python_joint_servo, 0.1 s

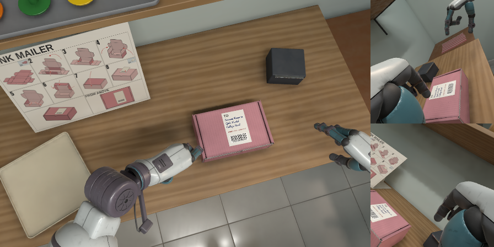R joints 145 77 -116 136 31 -41 70, 671 -226 206, 47 16 -87, 82 31 49, 60, tips 21 3 153, 21 113 155, 9 54 93. L joints 110 60 -69 103 113 -56 -33, 735 183 208, 9 -24 -97, -34 90 -26, 60, tips 21 -3 153, 21 -113 155, 9 -54 92. Torso joints 383. Camera 619 225 1007, 26 -10 -96, -29 -96 2
right.servo_j([2.532, 1.339, -2.033, 2.376, 0.544, -0.712, 1.219])
right.gripper.move(0.060)
right.move_thumb(0.021, 0.003, 0.153)
right.move_index(0.021, 0.113, 0.155)
right.move_middle(0.009, 0.054, 0.093)
left.servo_j([1.915, 1.049, -1.212, 1.798, 1.975, -0.977, -0.584])
left.gripper.move(0.060)
left.move_thumb(0.021, -0.003, 0.153)
left.move_index(0.021, -0.113, 0.155)
left.move_middle(0.009, -0.054, 0.092)
torso.move(0.383)

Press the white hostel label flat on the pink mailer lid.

finish()
